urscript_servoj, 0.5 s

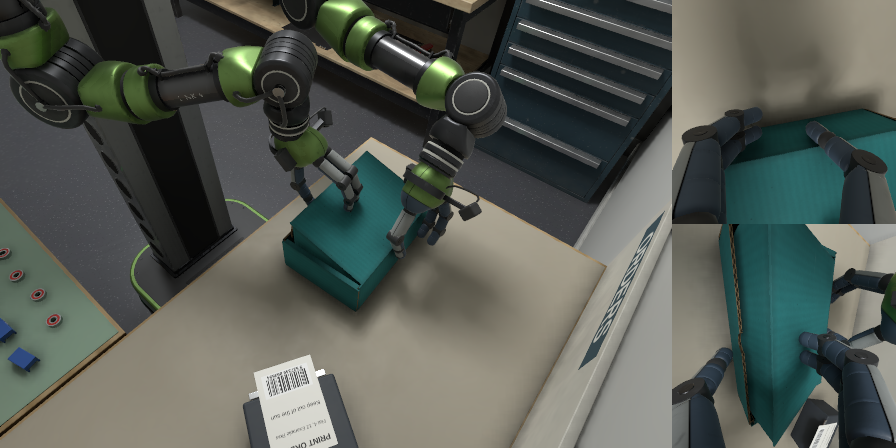R joints -31 3 104 4 -109 20, 492 10 918, 57 16 -80, 79 15 60, 74, tips 0 -67 146, 12 25 146, -12 25 147. L joints -7 26 63 47 -87 84, 626 51 877, 8 -14 -99, -18 -98 12, 48, tips 0 33 145, 12 -32 147, -12 -32 147. Torso joints 709. Base. Camera 787 -359 1447, -39 48 -78, 76 65 2
servoj([-0.5465, 0.0485, 1.8115, 0.0634, -1.8991, 0.3494]) # right
rq_move(105) # right
set_thumb([0.000, -0.067, 0.146]) # right
set_index([0.012, 0.025, 0.146]) # right
set_middle([-0.012, 0.025, 0.147]) # right
servoj([-0.1307, 0.4619, 1.0972, 0.8231, -1.5182, 1.4597]) # left
rq_move(158) # left
set_thumb([0.000, 0.033, 0.145]) # left
set_index([0.012, -0.032, 0.147]) # left
set_middle([-0.012, -0.032, 0.147]) # left
set_torso([0.709])
set_base([0.000, 0.000, 0.0000])

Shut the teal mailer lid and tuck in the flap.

servoj([-0.5474, 0.0357, 1.7266, 0.0625, -1.8032, 0.3438]) # right
rq_move(107) # right
set_index([0.012, 0.024, 0.146]) # right
set_middle([-0.012, 0.023, 0.147]) # right
servoj([-0.1310, 0.4633, 1.0943, 0.8222, -1.5174, 1.4579]) # left
set_thumb([0.000, 0.033, 0.146]) # left
set_index([0.012, -0.031, 0.147]) # left
set_base([0.000, 0.000, 0.0002])
